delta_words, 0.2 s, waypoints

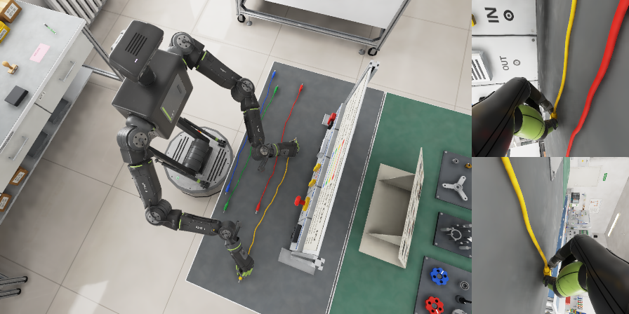R -67 1279 -121, -25 64 -73, 90 -11 -41, 0, tips 11 38 124, 16 59 126, 6 44 68, -9 40 60, -21 39 54. L 188 1279 466, 37 64 67, -91 9 41, 0, tips 12 -38 124, 16 -59 127, 6 -44 68, -10 -40 60, -21 -40 55. Base. Camera 1290, -7 95 30, 100 7 0

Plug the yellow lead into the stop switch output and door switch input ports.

R right 6 up 21 away 10 tipnear 1 ccw 5 tipleft 3t506518494i504478491m500500498r500500499l500501498 L right 1 up 22 tipaway 3 cw 4 tipleft 2t505484494i504521492m500500498r500499497l500499498 B500500500
